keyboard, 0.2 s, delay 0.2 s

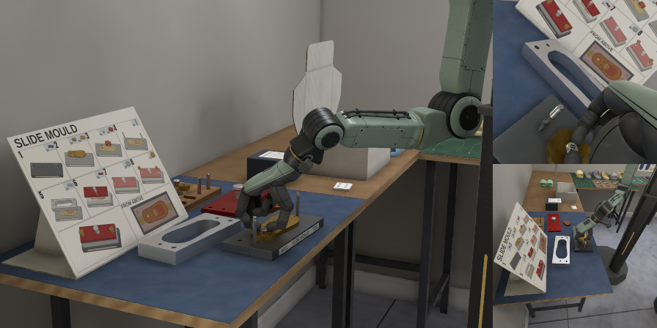R 36 513 1471, 0 100 0, -95 0 32, 3, tips 23 38 129, 25 69 131, 8 53 80, -13 50 71. Base. Camera 545, 0 24 97, 100 0 0

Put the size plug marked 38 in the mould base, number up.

> z2 thumb 0 -3 0 index 0 3 0
